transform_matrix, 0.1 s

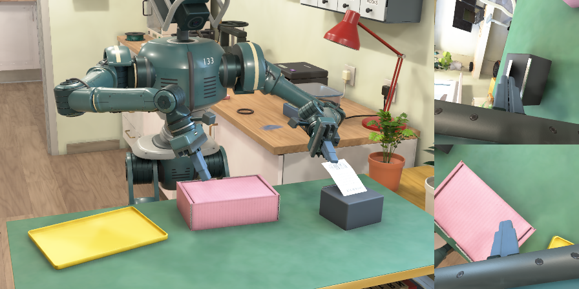R 579 -65 131, 25 37 -90, 83 -55 1, 0. L 551 294 132, 93 -8 -37, -37 -8 -92, 0. Base. Camera 1960 -426 697, -91 26 -32, 27 96 2
right matrix: 0.493 0.833 0.250 0.579 0.748 -0.553 0.366 -0.065 0.444 0.006 -0.896 0.131; gripper: 0.000
left matrix: -0.039 -0.374 0.927 0.551 -0.994 -0.084 -0.076 0.294 0.107 -0.924 -0.368 0.132; gripper: 0.000
base: 0.000 0.000 0.000

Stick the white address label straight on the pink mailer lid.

right matrix: 0.493 0.833 0.250 0.579 0.748 -0.553 0.367 -0.065 0.444 0.006 -0.896 0.131
left matrix: -0.056 -0.383 0.922 0.546 -0.992 -0.080 -0.093 0.272 0.110 -0.920 -0.376 0.169
